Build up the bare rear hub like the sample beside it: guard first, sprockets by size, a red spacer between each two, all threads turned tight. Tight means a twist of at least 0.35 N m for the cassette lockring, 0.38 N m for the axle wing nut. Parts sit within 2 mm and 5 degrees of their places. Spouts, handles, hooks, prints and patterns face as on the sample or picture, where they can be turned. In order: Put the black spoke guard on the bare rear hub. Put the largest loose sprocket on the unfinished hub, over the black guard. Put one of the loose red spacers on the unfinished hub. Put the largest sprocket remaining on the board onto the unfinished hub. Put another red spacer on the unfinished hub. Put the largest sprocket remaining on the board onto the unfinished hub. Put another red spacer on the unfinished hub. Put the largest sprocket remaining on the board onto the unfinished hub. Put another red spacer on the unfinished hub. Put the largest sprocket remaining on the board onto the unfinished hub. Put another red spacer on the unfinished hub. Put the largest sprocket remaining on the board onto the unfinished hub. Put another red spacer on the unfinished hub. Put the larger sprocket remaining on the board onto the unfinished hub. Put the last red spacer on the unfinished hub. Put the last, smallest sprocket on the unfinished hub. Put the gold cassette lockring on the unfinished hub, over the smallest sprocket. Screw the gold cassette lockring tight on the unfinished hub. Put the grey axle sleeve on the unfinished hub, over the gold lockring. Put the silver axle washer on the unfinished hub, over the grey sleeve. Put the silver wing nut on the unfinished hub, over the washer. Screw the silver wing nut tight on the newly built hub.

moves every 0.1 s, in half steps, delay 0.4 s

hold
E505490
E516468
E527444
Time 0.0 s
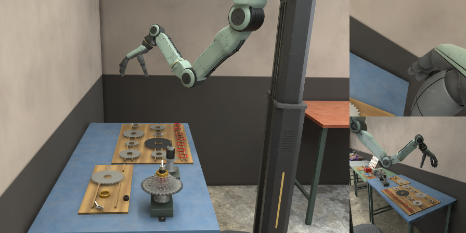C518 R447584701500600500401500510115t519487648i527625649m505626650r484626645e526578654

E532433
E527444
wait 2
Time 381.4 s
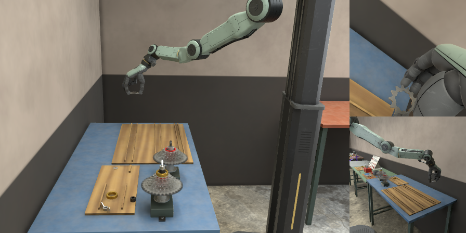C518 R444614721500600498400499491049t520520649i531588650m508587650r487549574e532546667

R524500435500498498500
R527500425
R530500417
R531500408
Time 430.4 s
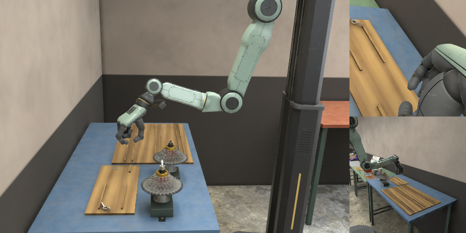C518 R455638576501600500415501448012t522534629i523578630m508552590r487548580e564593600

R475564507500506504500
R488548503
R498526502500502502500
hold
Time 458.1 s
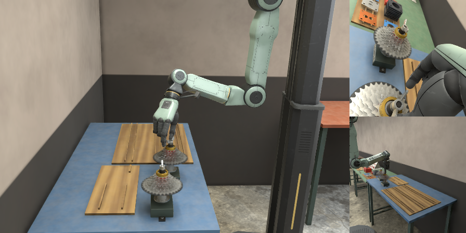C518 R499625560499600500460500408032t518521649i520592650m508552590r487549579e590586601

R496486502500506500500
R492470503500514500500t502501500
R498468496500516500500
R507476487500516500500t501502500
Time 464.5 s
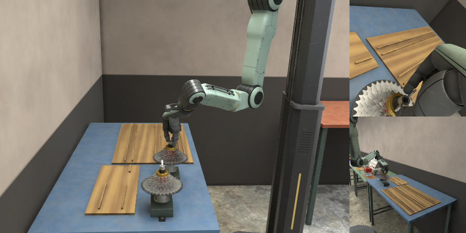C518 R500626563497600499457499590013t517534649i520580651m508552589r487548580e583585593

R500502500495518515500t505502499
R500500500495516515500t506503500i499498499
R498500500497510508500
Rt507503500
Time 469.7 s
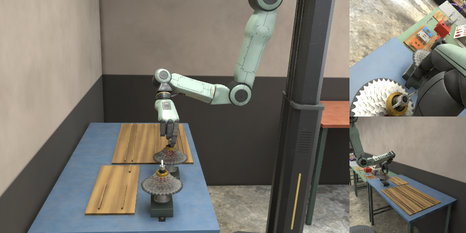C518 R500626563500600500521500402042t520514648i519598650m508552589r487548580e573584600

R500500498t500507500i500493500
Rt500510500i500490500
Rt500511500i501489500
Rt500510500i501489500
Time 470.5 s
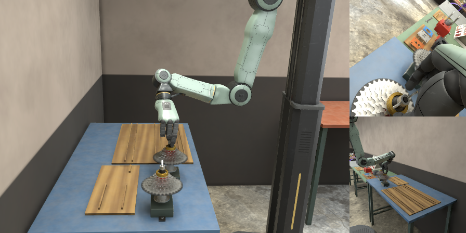C518 R500626563500600500521500402025t520525648i520586650m508552589r487548580e573584600

Ri500497500r500500499
Rt501515497i502485496m500500498r500500497
R500500500500508500500t500501500i500499500m500500501r500500499
R502500500500542500500t500504499i500496499m499500500
R502500502500578500500t500495502i499506502m500500501r500500502
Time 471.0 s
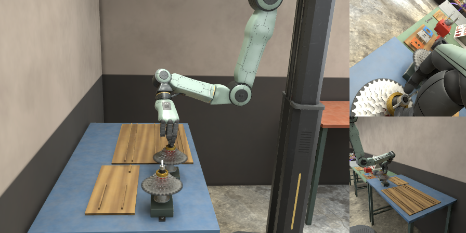C518 R500626563500600500521500402015t520532648i520579650m508552589r487548580e573584600

R502500502500586502500i499506501
R502500500500582502500t504496501i499506501
R500502498498574502500t506498501i499505501
R500502498498550502500i498504501
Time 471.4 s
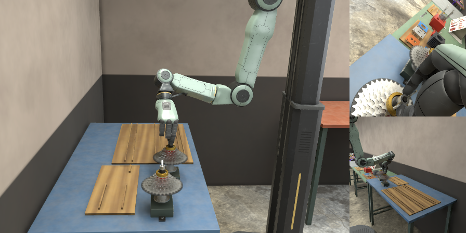C518 R500626563500600501507501400007t518537648i521574649m508552589r487548579e577585600

R502500498500530502500t508500501i498504501
R502500498500528502500t510500501
R502502498500530502500t511501500
R502502498500520500500t512501500i498503500
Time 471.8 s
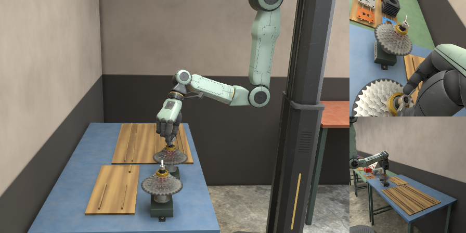C518 R501626563500600500444500417013t514533649i521578650m508552589r487548580e597586602

R502500498500508500500t513501500
Rt514502500
Rt514502500
R502500498500506500500t515503500
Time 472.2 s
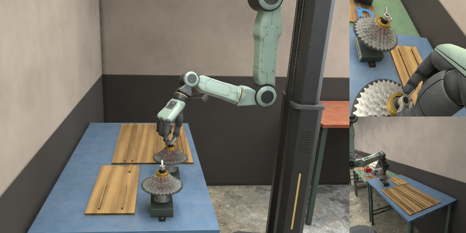C518 R501626563500600500430500428014t514533649i521579650m508552589r487548580e601586603

R502502496500526500500
R502502496500546500500t516503499
R502500496500554500500
R502500496500556500500t516504499i498502500
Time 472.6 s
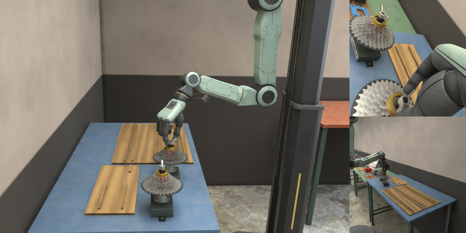C518 R501626563500600500428500430014t516533649i521578650m508552589r487548580e602586603

R501500494500556502500
R499500494500556502500
R500500496500556500500t508505499i499497499r500500499
R498500496500554500500t506509498i501492498m500500497r500500497
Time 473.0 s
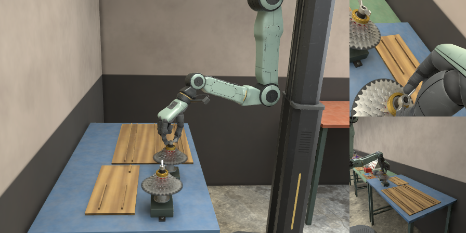C518 R500626563500600500410500457014t517533648i521579650m508552589r487548580e606585606

R498500496500540500500t507514497i501487496m500500496r500500496
R500500498502524500500t511518497i501484496
Rt513519496i501484495m500500496r500500496
Rm500500496
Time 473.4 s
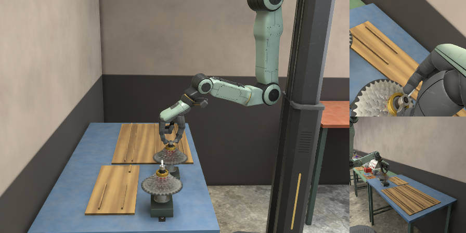C518 R500626563500600500401500490014t514533648i521579650m508552589r487548580e606585608

Rt514513498i500492497m500500496r500500497
Rt514508500i499496499m500500496r500501497
Rt513506501i499497500
R500500502500490500500t512502501i498502500m500500501r500500501
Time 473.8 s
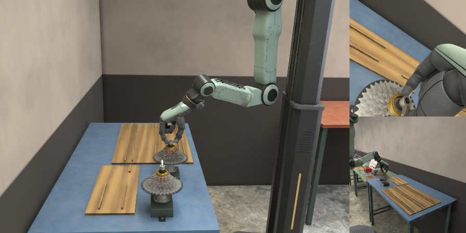C518 R500626562499600500400499507006t506537646i523572648m508552584r487548575e603585608

R498500504500476500500t511492502i497512501m500500506r500499505
R498500504502470500500t510486502i497519501m500500504r500499507
R498500504502468500500t510484502i497520502m500498505r500500506
R498500504500468500500t511486501i497517501m500499504
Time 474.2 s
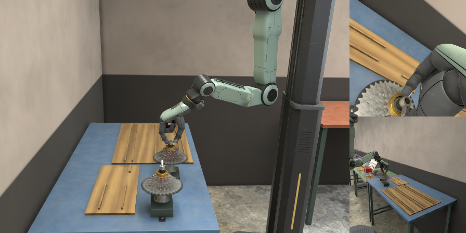C518 R500626562500600500400500506006t506537646i523572649m508552580r487549571e604585608

R500500504500470500500t509491500i498510500m499501505
R500500502500478500500t503498500i500501500
R500496500500488500500t499502500i501497500
R500480500i501495500
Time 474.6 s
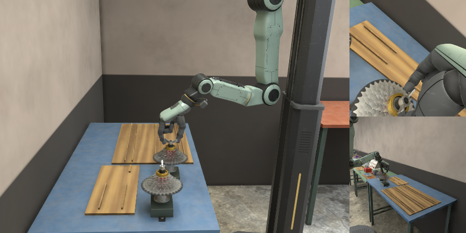C518 R500626563500600500401500484026t514525648i520587650m508552585r487548578e606585608

R500460500t498503500
R500442500
R500432500
R500438500
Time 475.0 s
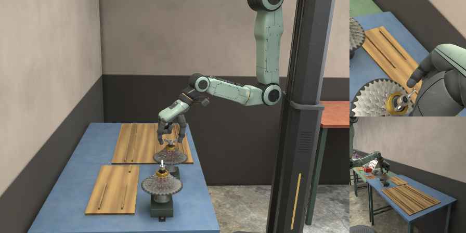C518 R500626563500600500406500467036t521518648i519594650m507553589r487549579e606585607

R500452500
R500474500
hold
hold
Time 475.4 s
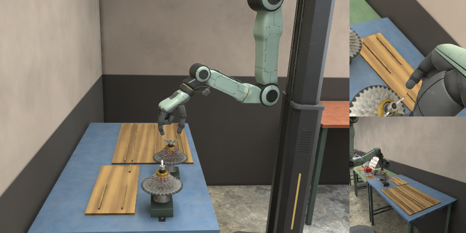C518 R500612563499600500406499467032t520521648i520592650m507553589r487549579e603585605

hold
hold
hold
hold
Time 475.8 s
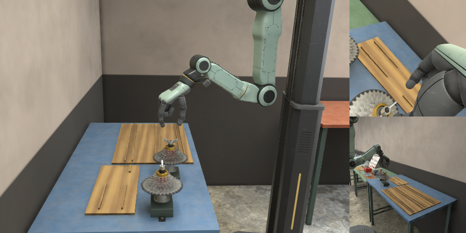C518 R500608563500600500406500467032t520521648i520592650m507553589r487549579e601586605

hold
hold
hold
hold
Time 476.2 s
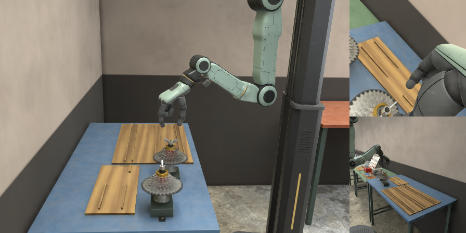C518 R500608563500600500406500467032t520521648i520592650m507553589r487549579e601586605

hold
hold
hold
hold
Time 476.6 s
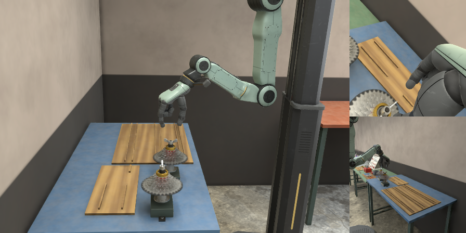C518 R500608563500600500406500467032t520521648i520592650m507553589r487549579e601586605

done
